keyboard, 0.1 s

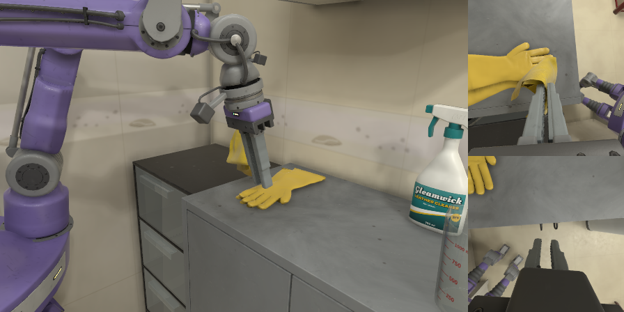R 51 217 552, 24 97 10, 53 -5 -85, 14. L 30 193 865, 9 91 -41, -73 -22 -65, 4. Camera 1278, 0 30 95, 100 -1 0

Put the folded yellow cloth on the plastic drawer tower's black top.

L> a18 f3 w18 x3
